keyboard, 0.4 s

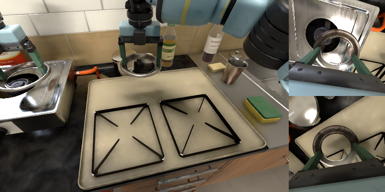R -11 249 413, 1 100 0, 100 -1 -5, 102. L -359 238 337, 0 100 0, 98 0 21, 102. Base. Head -12 45. Camera 1232, 0 71 71, 100 0 0

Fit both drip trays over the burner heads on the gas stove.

R> z8 L> z8 B 0 14 0.0
